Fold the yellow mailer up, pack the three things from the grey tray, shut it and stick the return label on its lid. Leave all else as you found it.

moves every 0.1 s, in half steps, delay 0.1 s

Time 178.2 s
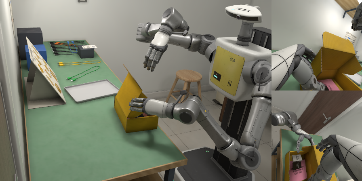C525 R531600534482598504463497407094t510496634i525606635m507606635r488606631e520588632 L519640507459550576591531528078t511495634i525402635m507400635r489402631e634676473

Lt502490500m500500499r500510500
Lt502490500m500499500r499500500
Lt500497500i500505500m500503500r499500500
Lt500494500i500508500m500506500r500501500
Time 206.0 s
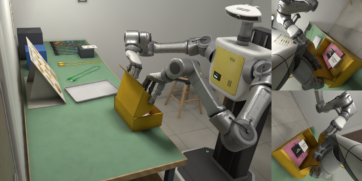C525 R501632555467590473554495416028t513517634i525561636m507561635r489560632e526621664 L524632512460591487540505408029t513486634i525443636m506439636r489439632e611636455

R498498501i500494500m500495500 L501498497m500505500r500505500
R497498502t501512499i499497498m500499499r500496500 L501498494t501489499i499504498m500501499r500506500
R497498502t502525495i498492495m500497497 L501498494t502478498i498509497m500502498r500505500
R499498503t503533491i497488493m499495496 L502498496t503468493i496514493m500504496
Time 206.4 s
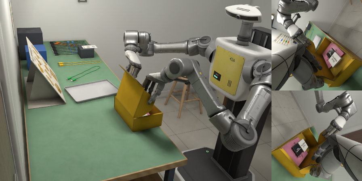C525 R500632555467590473554494416017t514522634i524555635m507556635r489555632e526621664 L524632511460591487540505408021t513482634i525447635m506443635r489446632e611636454

Rt501519495i499494497m499497498 Lt503466490i496515492m499507496
Rt500512497i499494499m500496500r500496498 Lt502476491
Rt500513497i499492498m500496500r500495497 Lt501481494i499512494m500506499r500505497
Rt500515495i499490497m500494499r500495498 Lt501478493i496514493m500505500r500507497
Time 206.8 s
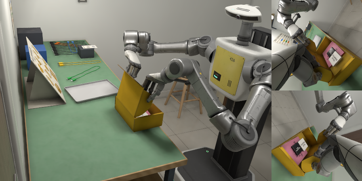C525 R500632555467590473554494416000t516536632i523550633m506553633r489553632e526621664 L524632511460591487540505408000t516466632i523453633m506449631r489448632e612636454

Rt501518494i498489496m500494498r500497499 Lt501477492i496515492m500505499
Rt501520493i497489495m500494498 L503498501t502473490m499507498r500505497
Rt501519494i497491496r500497498 Lt502472490m499507498
Rt502523492i497490495m499494498r500496498 Lt502472489
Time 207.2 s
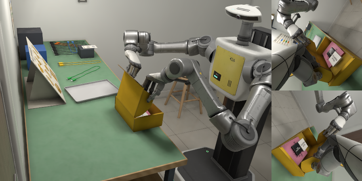C525 R500632556467590473554495416000t516535633i525547633m507550634r489553632e526621664 L524632511460591487540505408000t516466632i523454633m505451633r488449631e612636454

Rt502527490i495490495m499494497 Lt502472489m501507496r501504498
Rt503529488i496486493m499492496 Lt502472489m502508495
R500498500500502500500t503528488i498484492 Lt502472489
Rt503530488i497483491m498491495 Lt502472489
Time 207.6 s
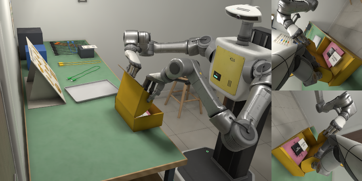C525 R500632556467590473554495416000t516535633i522548634m508550634r488553631e526621664 L524632511460591487540504408000t516466633i523454633m505451633r489449631e612635454

Rt503531487 Lt502472489
R503500501t503531487i496485492 Lt502472489r500503498
R506500498t503531487m497491495 L500498507t502472489
R511498492t503531487 L497498517502502499500t502472489
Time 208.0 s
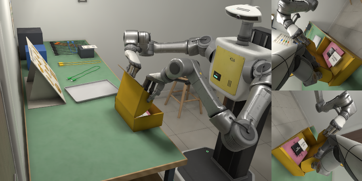C525 R500632555467591473554495416000t516535633i524547633m508550634r488553632e526620664 L524632511460591487540504408000t516466633i523454633m505451633r489449631e612635454

R512500489499502503500t504531487 L494498516501502502500t502472489m500508495r500502499
R506502491496502505500t504531487r500499500 L493500507497502507500t502472489i495515492m500507496
R500506493495502511500t504531487r500498499 L492506498494504512500t502472489i495516491
R494512492491502516500t504531487 L488512496491504516500t502472489
